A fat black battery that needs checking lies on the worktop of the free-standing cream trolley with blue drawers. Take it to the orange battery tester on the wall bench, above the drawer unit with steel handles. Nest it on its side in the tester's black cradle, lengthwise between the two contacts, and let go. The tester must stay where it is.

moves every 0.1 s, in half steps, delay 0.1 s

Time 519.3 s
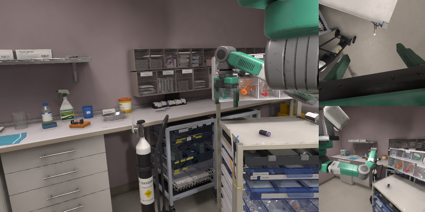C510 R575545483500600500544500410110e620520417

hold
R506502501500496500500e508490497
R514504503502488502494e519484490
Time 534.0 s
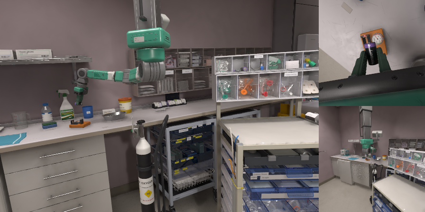C510 R345552616468594507520500598024e448508594

B512511512
B509507507
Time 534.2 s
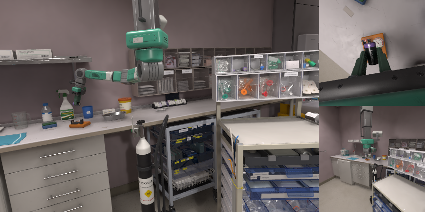C510 R341552616467594506518500598024e445508597

B505503503
hold
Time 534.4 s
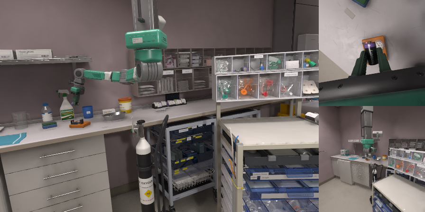C510 R341552617467594506517500598024e444508598

hold
hold
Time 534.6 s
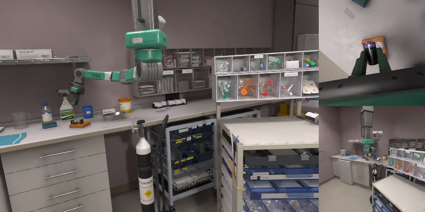C510 R341552616467594506517500598024e444508598

hold
hold
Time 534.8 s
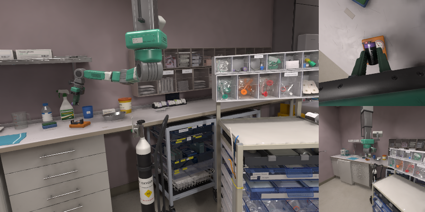C510 R341552617467594506517500598024e444508598

R500516494
R500536489
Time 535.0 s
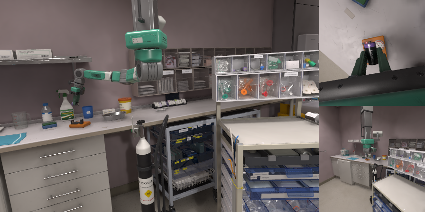C510 R341553616467594506517500598024e444509598

R503554483
R503564480
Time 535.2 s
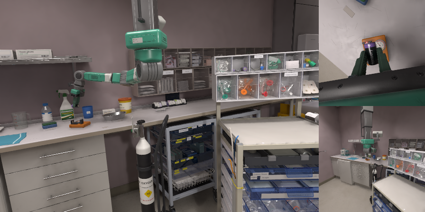C510 R341559614467594506517500598024e445512598

R503566480
R503562480e509530497
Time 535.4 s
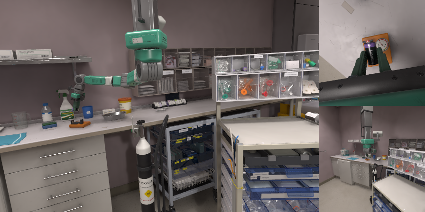C510 R341566612467594506517500598024e446517597

R503550483500502500500e506522497
R503536489e503518497
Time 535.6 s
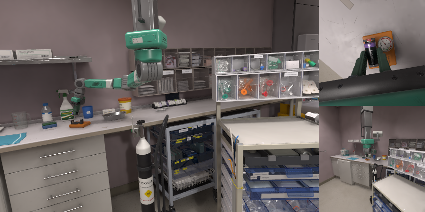C510 R341572610467594506518500598024e447519597

R500520494e501510499
hold
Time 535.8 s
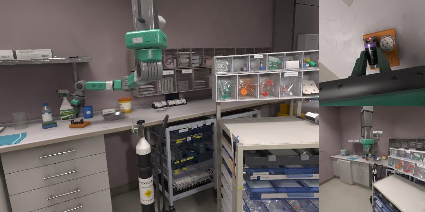C510 R342575610467594506518500598024e447521597

hold
hold
R500516500
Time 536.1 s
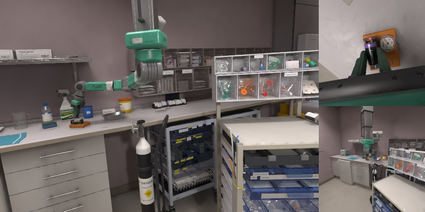C510 R341574610467594506518500598024e447520597

R500532500
R500538500
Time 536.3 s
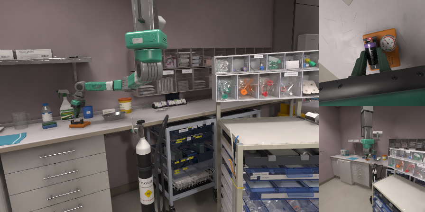C510 R341577610467594506518500598024e447522596

R500534500
R500528500
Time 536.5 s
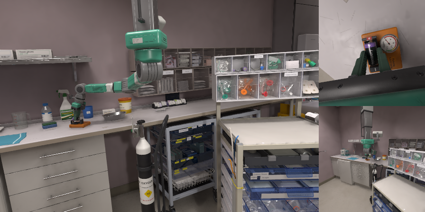C510 R341580610468594506518500598024e446523596

R501522501
R501512501
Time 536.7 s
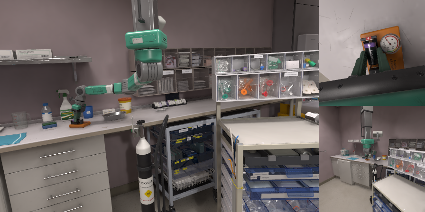C510 R341584610467594506518500598024e446525595

hold
hold
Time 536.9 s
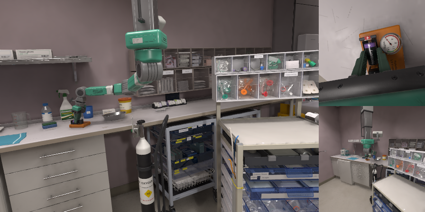C510 R342585610467594506518500598024e446526595

R500500500500498500514
hold
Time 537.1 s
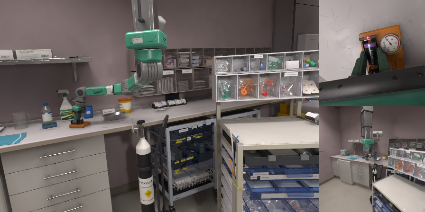C510 R342585610467594506518500598027e446526595

hold
hold
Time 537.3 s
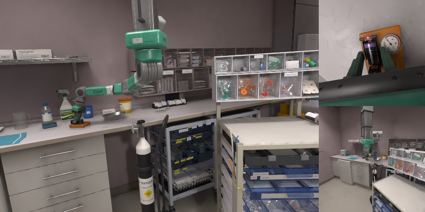C510 R342585610467594506517500598038e447526595

R500496500
R500482500
R500464500500500500507
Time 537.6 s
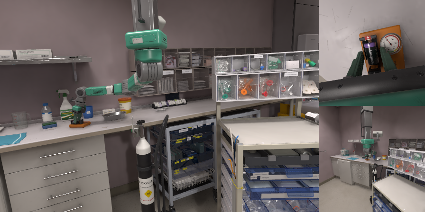C510 R342584610467594506517500598038e447525595

R506446497e510472513
R514436494500500500529e517470517
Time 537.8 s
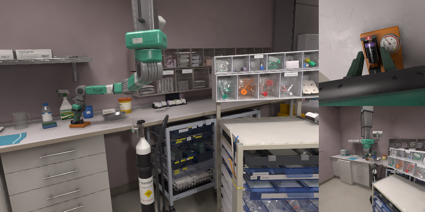C510 R342579610467594506517500598045e447522597

R534434489e535472524
R550438485500500500531
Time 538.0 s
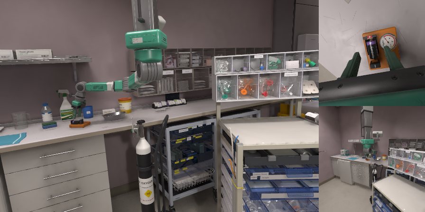C510 R344572609467594506518500598073e451519599

R555446485
R551454484499500499516
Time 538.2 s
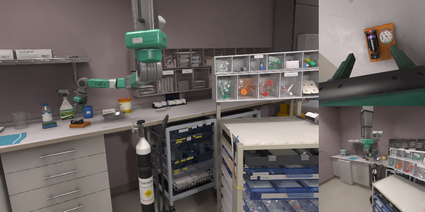C510 R348567608467594506518499598094e454518601

R541464485
R531474489
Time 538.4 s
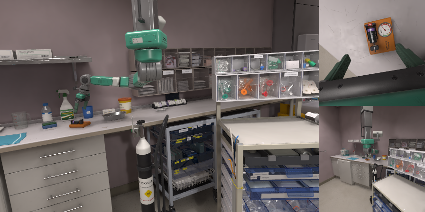C510 R355561606467594506518500598110e461517603

R516486493
R506496497
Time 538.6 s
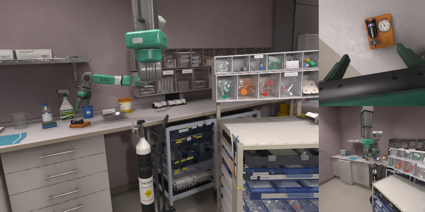C510 R357559605467594506518500598110e462517604

hold
hold
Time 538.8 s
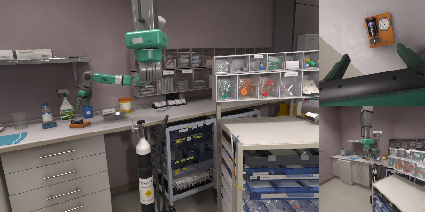C510 R358558604467594506518500598110e463517604

hold
hold
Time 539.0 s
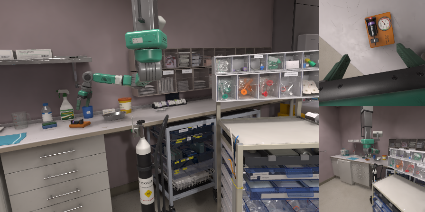C510 R358558604467594506518500598110e462517604

hold
hold
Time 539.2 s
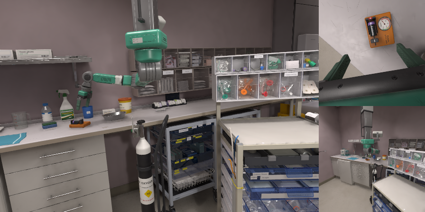C510 R358558604468594506518500598110e462517604

hold
hold
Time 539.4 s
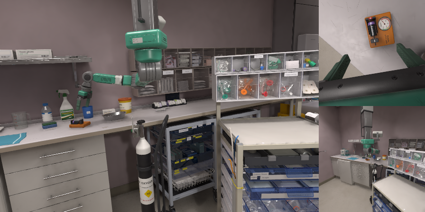C510 R358558604468594506518500598110e462517604

hold
hold
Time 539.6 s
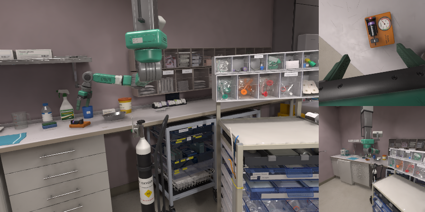C510 R358558604468594506518500598110e462517604

done
